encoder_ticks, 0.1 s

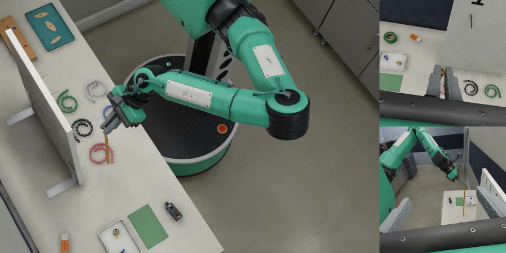R joints 48 34 -1 125 -63 80 -17, 425 -154 567, -1 99 -16, 100 2 8, 110. L joints -42 126 42 135 61 -55 -98, 542 246 351, 65 -6 -76, -10 -99 -1, 8. Torso joints 689. Base. Camera 858 796 1733, -33 -27 -90, -79 61 11
2593,2430,2042,3469,1328,2961,1859,110,1573,3481,2527,3580,2742,1425,935,8,689,0,0,2048

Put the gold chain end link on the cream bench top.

2592,2430,2042,3468,1327,2962,1858,110,1574,3412,2472,3553,2793,1456,797,0,689,0,0,2048
